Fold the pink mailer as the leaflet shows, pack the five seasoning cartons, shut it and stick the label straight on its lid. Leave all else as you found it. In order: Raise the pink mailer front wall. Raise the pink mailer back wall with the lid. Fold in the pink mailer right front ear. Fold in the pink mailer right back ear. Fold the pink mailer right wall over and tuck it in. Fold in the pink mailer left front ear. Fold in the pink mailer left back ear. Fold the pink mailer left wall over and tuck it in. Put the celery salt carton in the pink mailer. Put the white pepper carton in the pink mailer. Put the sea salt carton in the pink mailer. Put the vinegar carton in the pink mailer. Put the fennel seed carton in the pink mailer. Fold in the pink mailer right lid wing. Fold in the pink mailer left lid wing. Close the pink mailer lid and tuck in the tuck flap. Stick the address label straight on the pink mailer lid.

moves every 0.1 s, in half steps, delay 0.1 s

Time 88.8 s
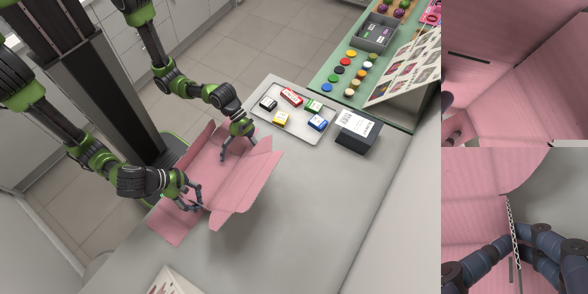C561 R459700309555576464445500416000t500492644i512505646m488506647e355697362 L497709353492572431598494483113t500564646i512428644m488438647e423697448

R476514518480500472500 L490520500t500489500i500519503m500511500
R482516516482500474500 L490520500498502486500t500488500i500520503m500512500
R486516514484500476500 L492522500498502486500t500488500i500521504m500512500
R488516512488500480500 L492522500498502486500t500488500i500521504m500512500
R490516510490500484500 L492522500498502486500t500495500i500521504m500505500
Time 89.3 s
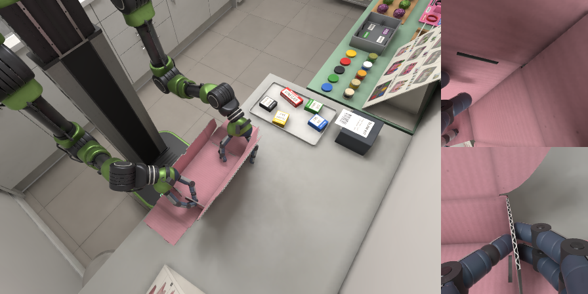C561 R456701312567559455444500417000t500492644i512505646m488506647e344698370 L495708353492571431598492481087t500548645i512434643m488453647e421698449

R490514508492500488500 L492522498498502488500t500495500i500521503m500505500
L494524498498502488500t500497500i500520503
R496510504498500498500 L494524498498502488500t500497500i500520503
L494524498498502486500i500520503
L494524498498502486500i500520503
